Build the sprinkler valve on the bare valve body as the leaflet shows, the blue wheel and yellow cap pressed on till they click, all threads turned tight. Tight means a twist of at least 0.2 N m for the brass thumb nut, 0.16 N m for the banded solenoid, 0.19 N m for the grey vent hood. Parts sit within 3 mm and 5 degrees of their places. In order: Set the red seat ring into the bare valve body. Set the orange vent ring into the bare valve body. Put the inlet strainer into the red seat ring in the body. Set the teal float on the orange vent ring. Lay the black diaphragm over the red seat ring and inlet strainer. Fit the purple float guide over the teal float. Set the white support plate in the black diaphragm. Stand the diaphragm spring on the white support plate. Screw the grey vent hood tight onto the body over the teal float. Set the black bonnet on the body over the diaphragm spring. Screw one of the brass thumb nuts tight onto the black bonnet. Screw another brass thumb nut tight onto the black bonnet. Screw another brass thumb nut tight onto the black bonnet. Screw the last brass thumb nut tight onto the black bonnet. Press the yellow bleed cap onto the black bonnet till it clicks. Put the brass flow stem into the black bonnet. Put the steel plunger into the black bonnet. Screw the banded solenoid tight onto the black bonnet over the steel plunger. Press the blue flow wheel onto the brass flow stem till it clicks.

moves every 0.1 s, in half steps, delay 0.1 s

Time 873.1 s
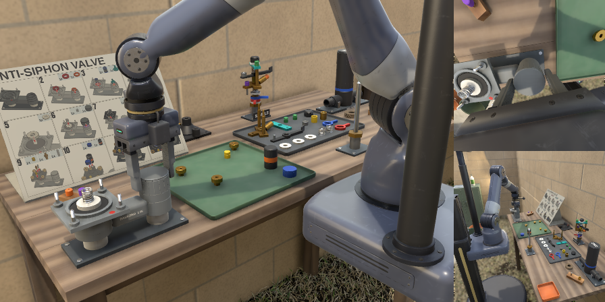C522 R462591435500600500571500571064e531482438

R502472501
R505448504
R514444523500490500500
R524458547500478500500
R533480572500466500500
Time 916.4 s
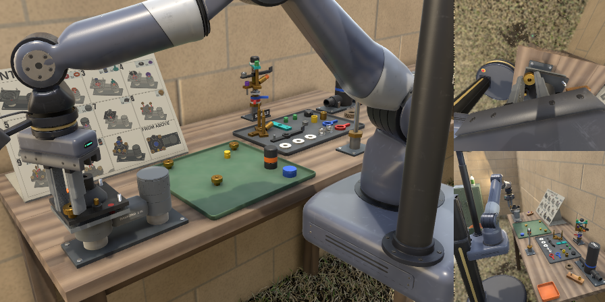C522 R435586402500600500413500549023e513500423

R504498502500610500500
R504498502499610502500
R504498502499608502500
R504498502500610500500
R504498502500612500500
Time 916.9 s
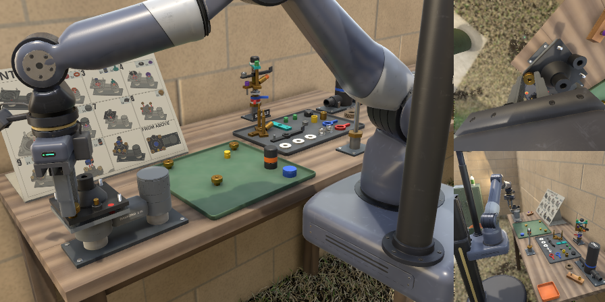C522 R435586402500600500487500599023e513500423

R504498500500612500500
R504498500499610502500
R504498500499608502500
R504498500497608501500
R504498500497608501500
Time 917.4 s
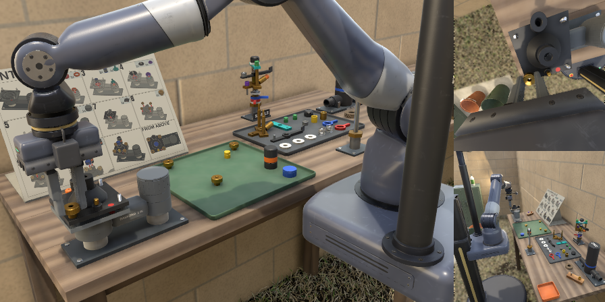C522 R435586402500600501586500551023e513500423

R503498499499610502500
R503498499499612502500
R503498499499608502500
R503498499499610502500
R503498499499610502500
